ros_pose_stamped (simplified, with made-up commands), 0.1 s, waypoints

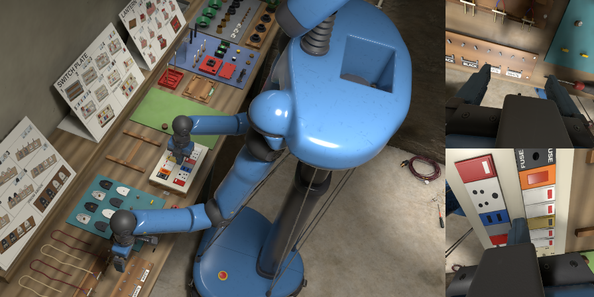R 386 -10 60, 0 0 -100, 100 -7 0, 0. L 405 456 127, 0 0 -100, 0 -100 0, 94. Base. Camera 84 985 1508, 9 -61 -79, -95 -28 11
right_pose: {position: {x: 0.3864, y: -0.0104, z: 0.0602}, orientation: {x: 0.732, y: 0.682, z: -0.001, w: 0.001}}
right_gripper: {position: 0.0000}
left_pose: {position: {x: 0.4048, y: 0.4563, z: 0.1270}, orientation: {x: 1.000, y: 0.001, z: 0.001, w: 0.000}}
left_gripper: {position: 0.0940}
base: {forward: 0.0000, left: 0.0000, turn_left: 0.000}

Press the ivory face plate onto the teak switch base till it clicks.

right_pose: {position: {x: 0.3853, y: -0.0106, z: 0.0781}, orientation: {x: 0.732, y: 0.682, z: 0.002, w: 0.000}}
right_gripper: {position: 0.0003}
left_pose: {position: {x: 0.4054, y: 0.4563, z: 0.1276}, orientation: {x: 1.000, y: 0.001, z: 0.001, w: 0.000}}
base: {forward: -0.0001, left: 0.0003, turn_left: 0.000}
